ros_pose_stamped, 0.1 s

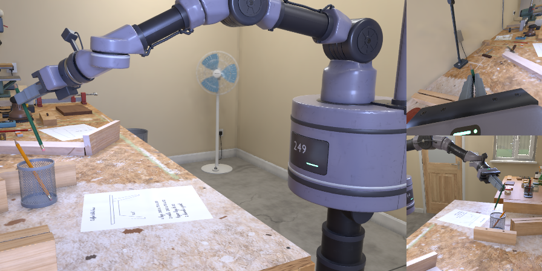R 831 -212 249, 64 -66 -41, -72 -70 0, 7. Camera 863 793 368, -43 -87 -22, -90 44 0
pose: {position: {x: 0.8313, y: -0.2122, z: 0.2492}, orientation: {x: 0.772, y: -0.327, z: 0.502, w: 0.213}}
gripper: {position: 0.0071}

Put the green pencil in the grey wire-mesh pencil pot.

pose: {position: {x: 0.8350, y: -0.2218, z: 0.2287}, orientation: {x: 0.738, y: -0.312, z: 0.551, w: 0.234}}
gripper: {position: 0.0001}
